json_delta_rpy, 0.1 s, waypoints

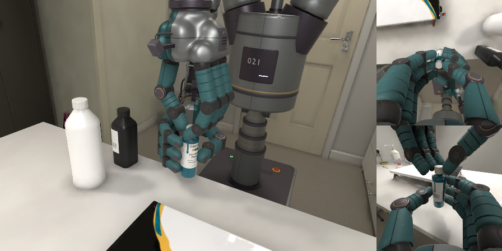R 804 3 869, 91 42 -8, 42 -91 2, 31, tips 0 -31 231, 37 27 234, 0 28 234, -37 29 234. L 812 4 956, 0 7 -100, -10 -99 -7, 19, tips 0 23 232, 37 -20 234, 0 -24 235, -37 -20 233. Camera 1301 235 1199, -82 -39 -42, -46 89 6

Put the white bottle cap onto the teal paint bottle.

{"right": {"position": {"x": 0.1, "y": -1.1, "z": 0.9}, "rotation": {"roll": 0.5, "pitch": -0.2, "yaw": -0.2}, "grip": 0.08, "thumb": {"thumb_x": 0.0, "thumb_y": 24.1, "thumb_z": -9.7}, "index": {"index_x": 0.0, "index_y": -11.8, "index_z": -3.8}, "middle": {"middle_x": 0.0, "middle_y": -14.2, "middle_z": -4.8}, "ring": {"ring_x": 0.0, "ring_y": -13.0, "ring_z": -4.6}}, "left": {"position": {"x": 0.3, "y": 0.2, "z": -0.6}, "rotation": {"roll": -3.8, "pitch": 0.0, "yaw": -9.5}, "grip": 0.02, "thumb": {"thumb_x": 0.0, "thumb_y": -3.0, "thumb_z": -1.0}, "index": {"index_x": 0.0, "index_y": -0.6, "index_z": 0.7}, "middle": {"middle_x": 0.0, "middle_y": 6.0, "middle_z": -1.8}, "ring": {"ring_x": 0.0, "ring_y": -0.6, "ring_z": 0.2}}}
